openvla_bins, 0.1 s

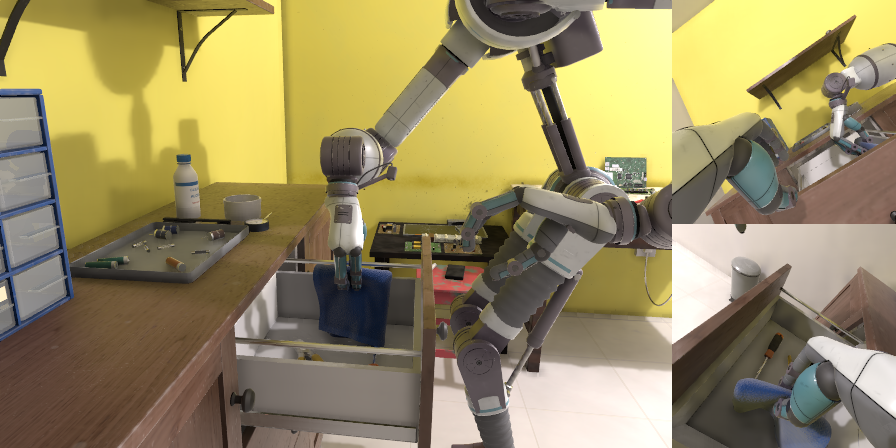R 34 112 1023, 7 86 50, -15 51 -85, 4, tips 21 40 154, 30 65 155, 6 64 154. L 227 45 756, -70 65 30, 70 71 7, 44, tips 21 -26 153, 30 -90 154, 6 -90 154. Camera 520, -1 -97 -26

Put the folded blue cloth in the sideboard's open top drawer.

127 136 119 133 128 127 0 128 128 128 128 128 128 128 128 128 128 128 128 128 128 128 95 128 128 128 128 128 128 128 128 128
